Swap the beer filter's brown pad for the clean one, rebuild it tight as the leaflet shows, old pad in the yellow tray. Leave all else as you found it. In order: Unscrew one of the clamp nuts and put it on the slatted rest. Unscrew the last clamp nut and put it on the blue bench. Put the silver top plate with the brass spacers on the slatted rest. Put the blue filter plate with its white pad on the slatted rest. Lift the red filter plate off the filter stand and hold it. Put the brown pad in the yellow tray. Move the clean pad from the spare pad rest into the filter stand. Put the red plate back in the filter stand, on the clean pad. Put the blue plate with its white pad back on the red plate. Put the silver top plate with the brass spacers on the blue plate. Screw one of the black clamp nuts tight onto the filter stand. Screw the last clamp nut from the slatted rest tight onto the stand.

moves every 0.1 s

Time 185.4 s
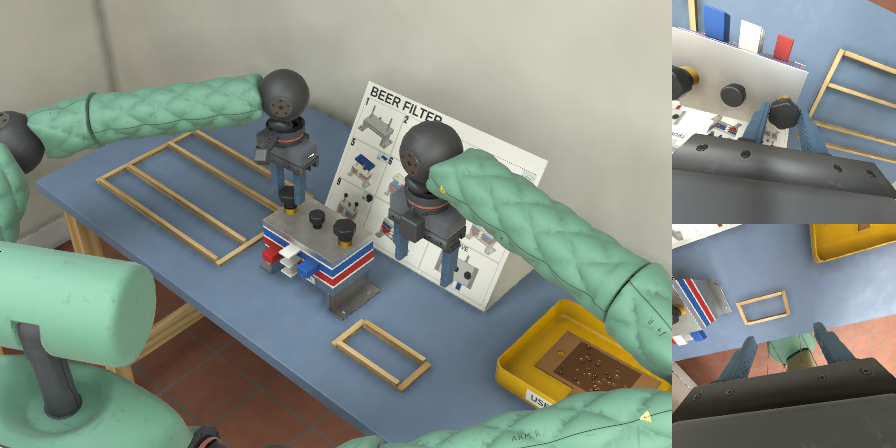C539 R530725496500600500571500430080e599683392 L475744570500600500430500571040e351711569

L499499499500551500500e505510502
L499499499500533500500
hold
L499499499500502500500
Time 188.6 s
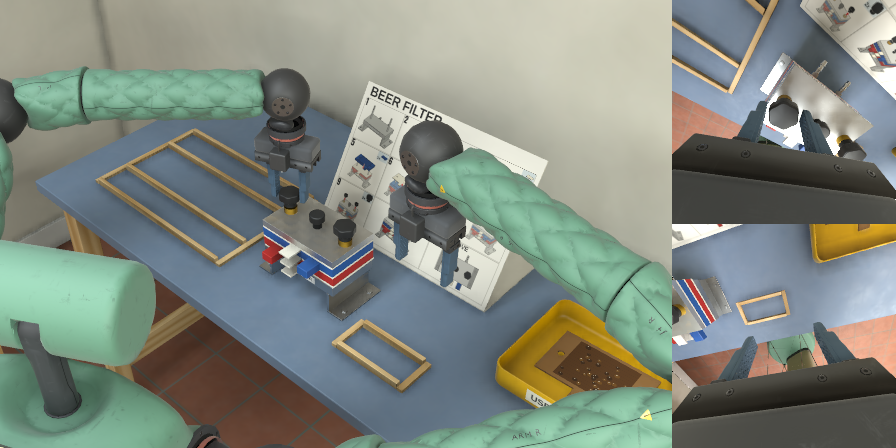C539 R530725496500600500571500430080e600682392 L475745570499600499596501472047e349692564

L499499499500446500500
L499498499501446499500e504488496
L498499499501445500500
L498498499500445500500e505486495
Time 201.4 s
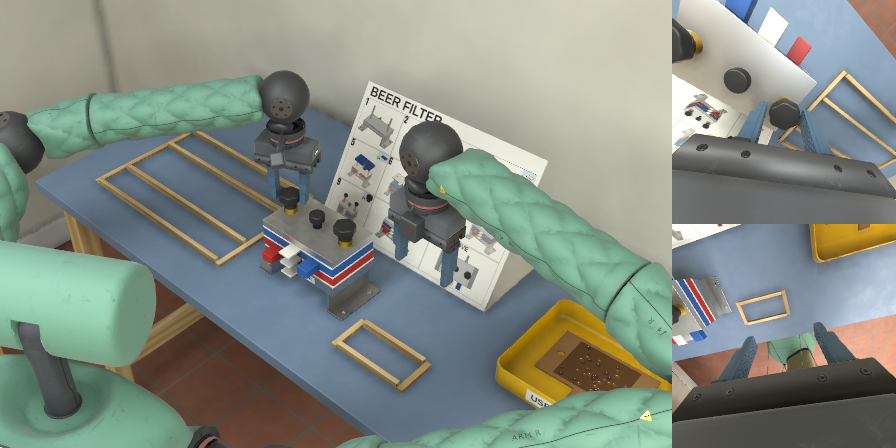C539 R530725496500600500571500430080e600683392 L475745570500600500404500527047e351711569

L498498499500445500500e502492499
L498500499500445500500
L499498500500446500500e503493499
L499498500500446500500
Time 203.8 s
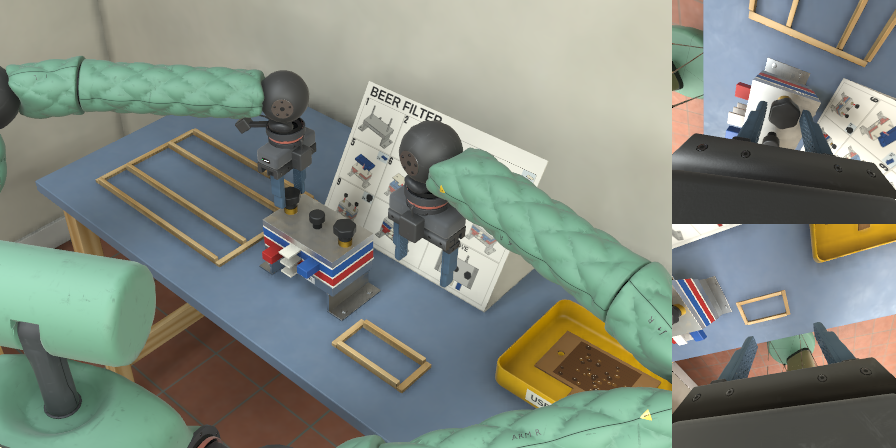C539 R530725496500600500571500430080e599682392 L475745570500600500561500579047e349683561

L499498499500500500482
hold
hold
hold
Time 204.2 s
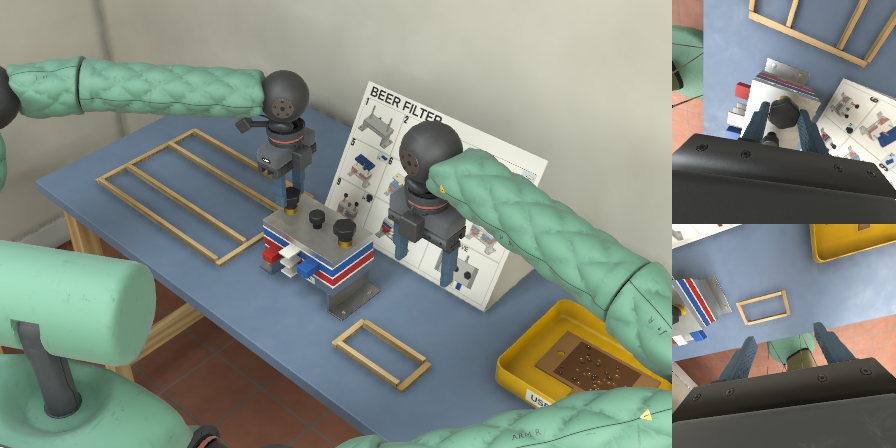C539 R530725496500600500571500430080e600682392 L475745570500600500561500579040e349683561

L499498499500504500500
L499498499500523500500e505509504
L499498499500542500500
L499499499500552500500e505518507
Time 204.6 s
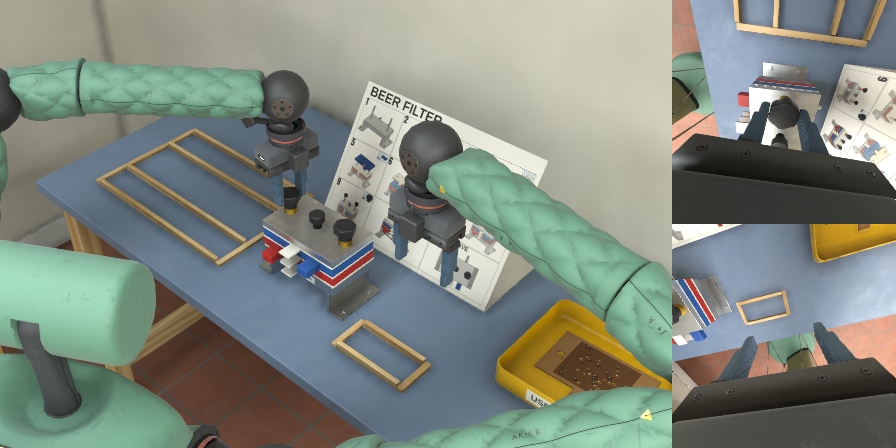C539 R530725496500600500571500430080e600682392 L475745570500600500577500563040e349686562

L499498499500554500500
L499499499500554500500e505518506
L499498499500555500500
L499499499500554500500e505518506
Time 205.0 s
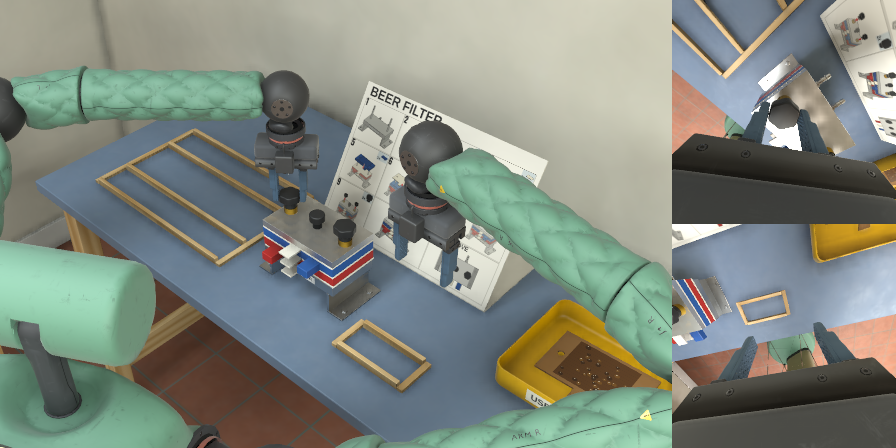C539 R530725496500600500571500430080e600683392 L475745570500600500598500481040e349692564

L499499499500555500500
L499499499500555500500e506516505
L499499499500554500500
L499499499500553500500e506515504
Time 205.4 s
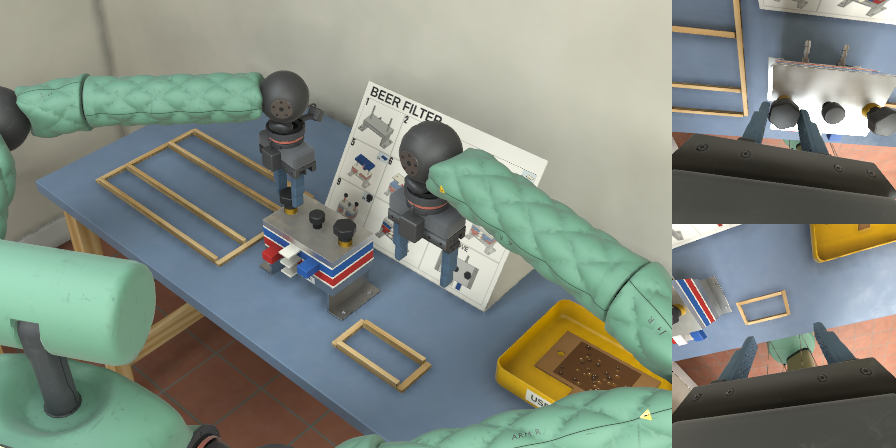C539 R530725496500600500571500430080e600682392 L475745570500600500562500421040e349698566

L499499499500554500500
L499499499500554500500e506515504
L499499499500554500500
L499499499500555500500e505512503
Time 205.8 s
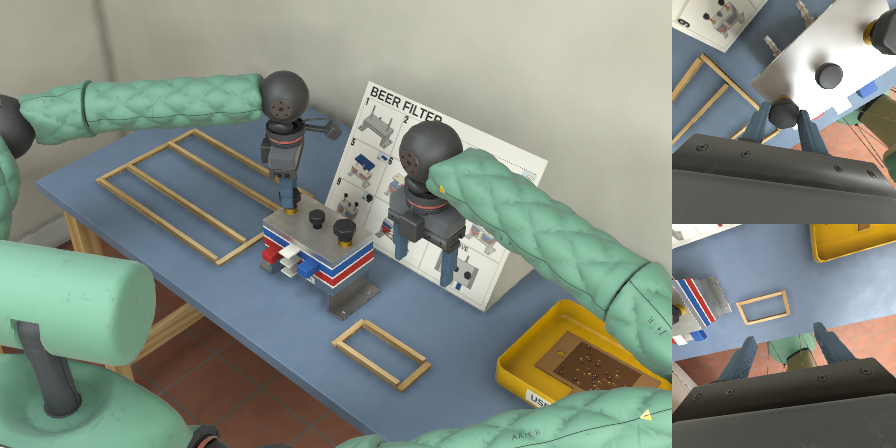C539 R530725496500600500571500430080e600682392 L475745570500600500477500403040e349703567

L499499499500554500500
L499499499500555500500
L499499499500555500500e506513503
L499499499500554500500
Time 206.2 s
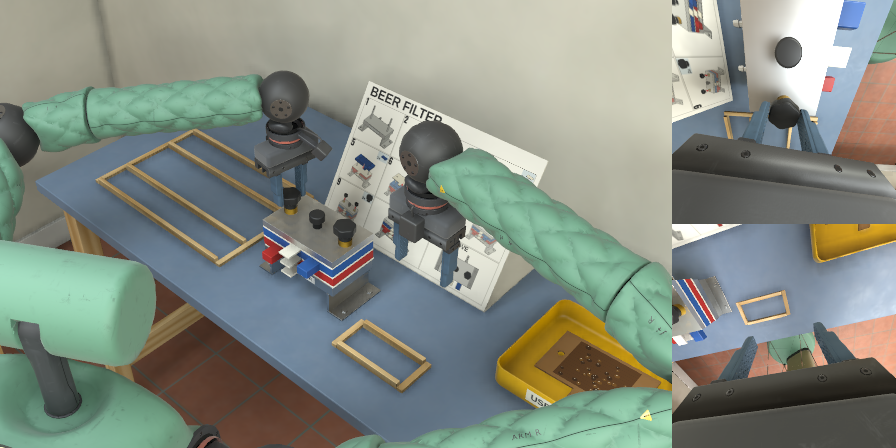C539 R530725496500600500571500430080e600682392 L475745570500600500415500448040e350707568

L499499499500555500500e505510502
L499499499500555500500
L499499499500555500500
L499499499500554500500e505511502
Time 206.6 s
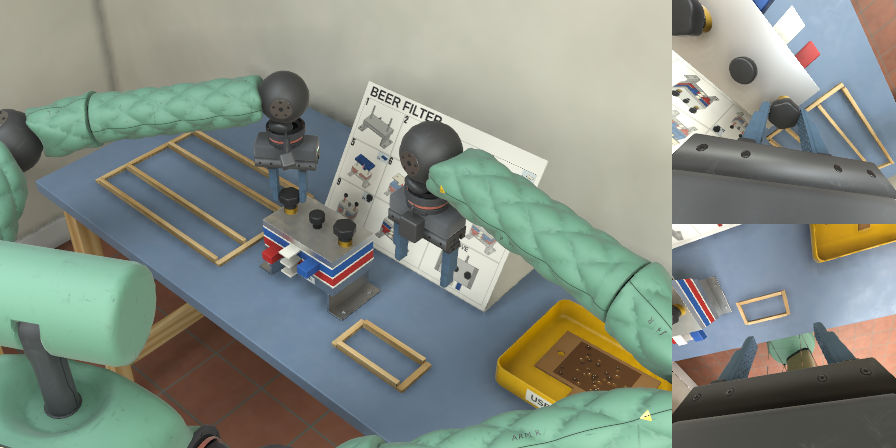C539 R530725496500600500571500430080e600683392 L475745570500600500403500525040e351711569

L499499499500551500500
L499499499500533500500
L499499499500514500500
hold
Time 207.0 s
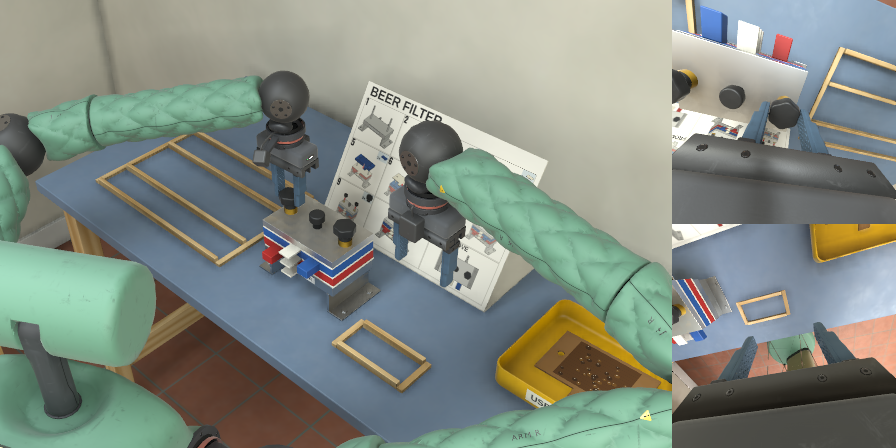C539 R530725496500600500571500430080e599683392 L475745570500600500425500566040e351713569

hold
L499499499500502500512
hold
hold
hold
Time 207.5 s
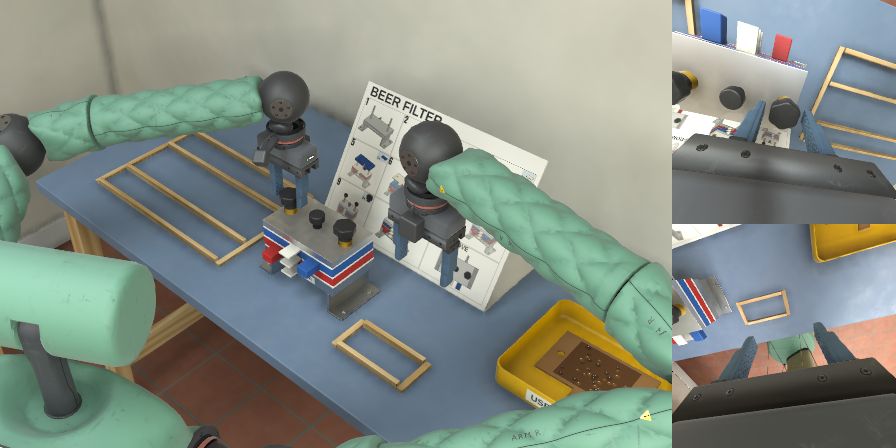C539 R530725496500600500571500430080e600683392 L475745570500600500426500567051e351713569

L498497499
L498494499
L499488499
L499480500
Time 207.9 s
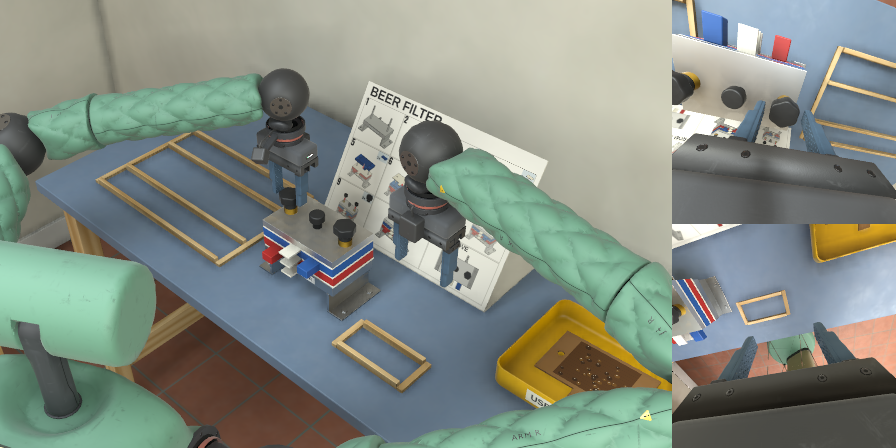C539 R530725496500600500571500430080e599683392 L475743570500600500426500568052e351712569

L498472500
L494468500500499500500e501480497
L488469500500498500528e492467493
L482475501500493500500e486472493
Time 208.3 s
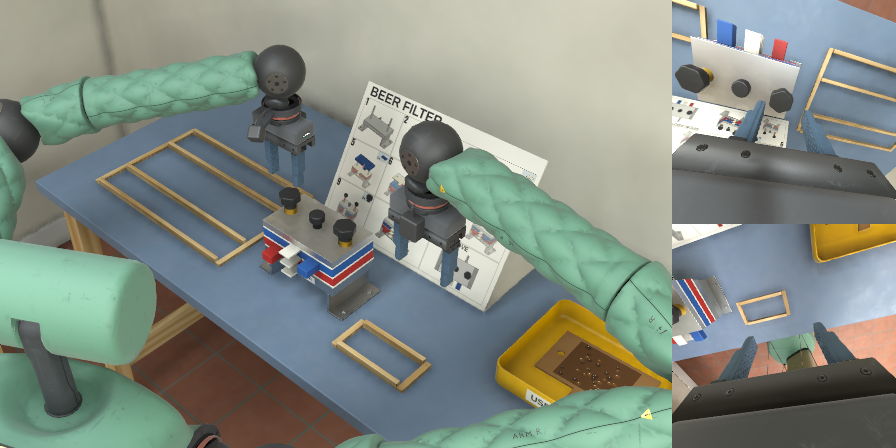C539 R530725496500600500571500430080e600682392 L473732570500600500426500567052e350702567

L476483502500487500500e482487495
L472487503500484500500
L467487504500483500500
L465486503500484500500
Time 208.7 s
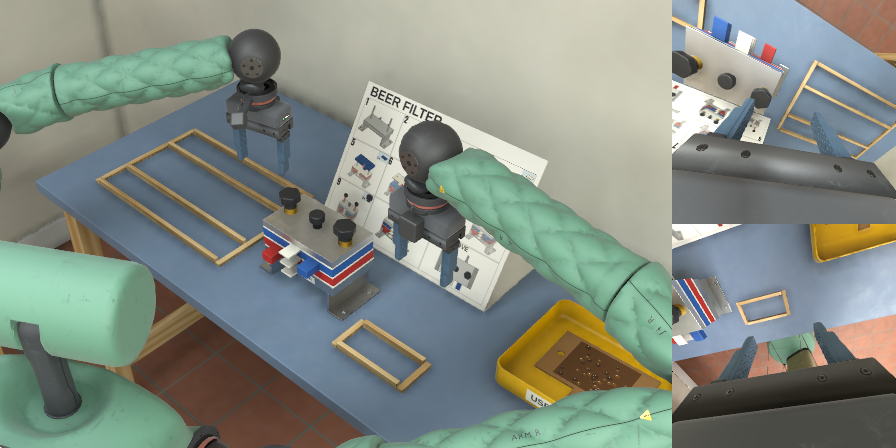C539 R530725496500600500571500430080e599682392 L464726571500600500415500552080e339698565

L466486502500485500500e474495494
L473488501500488500500
L482491501500492500500
L492496501500496500500
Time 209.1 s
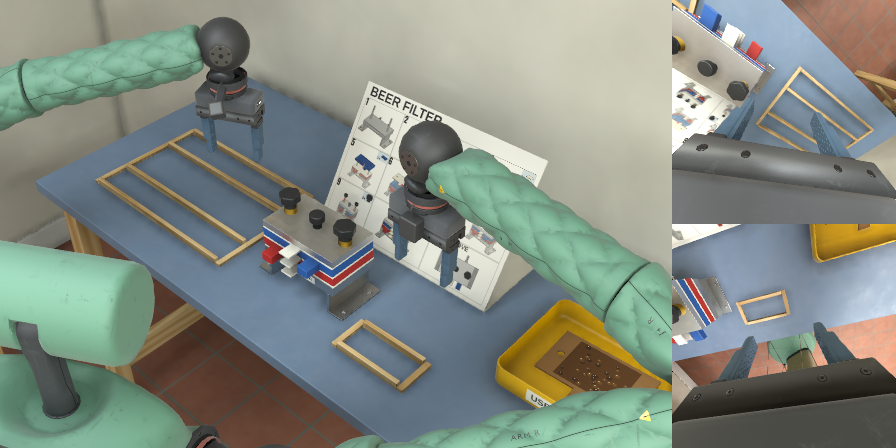C539 R530725496500600500571500430080e600683392 L451721572500600500406500533080e329695562

hold
hold
L498499499
hold
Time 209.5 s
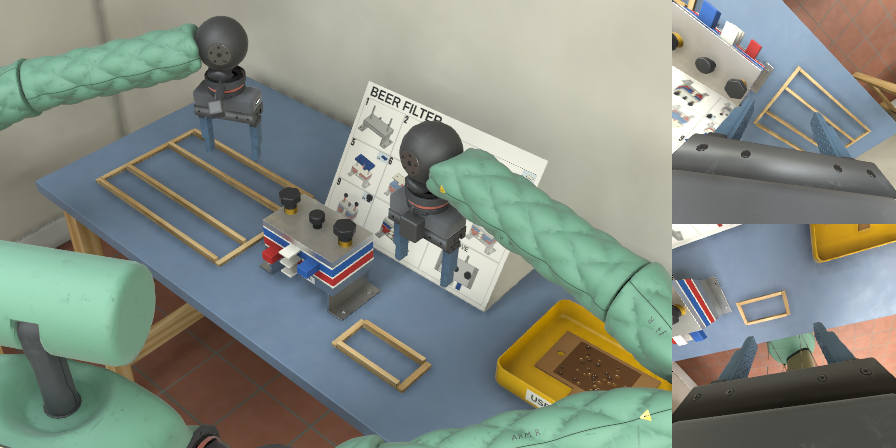C539 R530725496500600500571500430080e600683392 L451721573500600500405500532080e328695562

hold
hold
L498499499
hold
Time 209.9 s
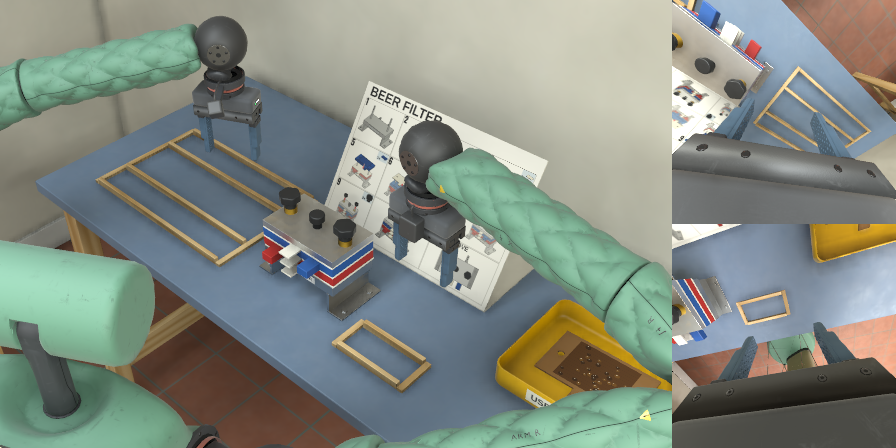C539 R530725496500600500571500430080e600683392 L450721573500600500405500532080e328695562

hold
L499498499
hold
hold
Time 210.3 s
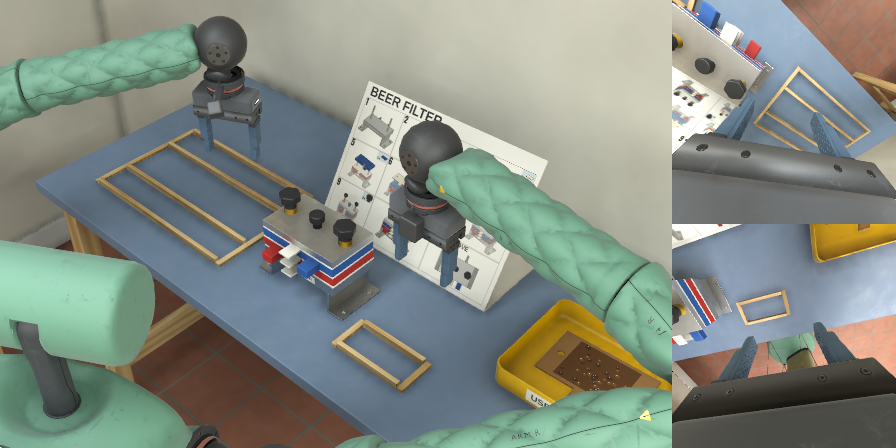C539 R530725496500600500571500430080e600683392 L450721573500600500405500532080e328695562

done
